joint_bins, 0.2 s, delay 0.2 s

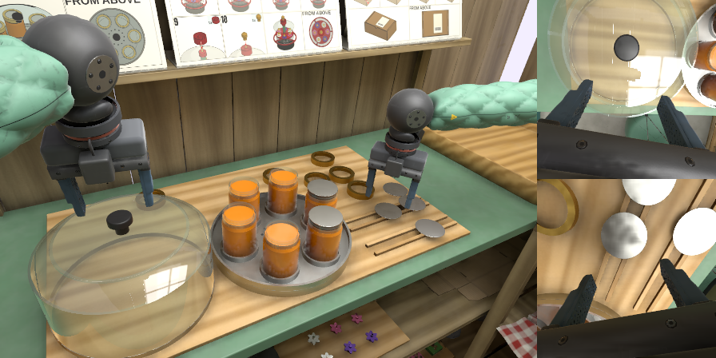R joints 108 54 -106 119 -82 84 -63, 672 -237 81, -1 0 -100, -82 -57 0, 79. L joints 118 66 -97 120 100 -91 45, 656 329 251, 20 -4 -98, -18 -98 0, 80. Torso joints 496. Base. Camera 191 332 559, 74 -39 -54, -45 -89 3

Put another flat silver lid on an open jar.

126 129 129 127 127 128 126 182 128 128 128 128 128 128 128 184 128 128 128 128
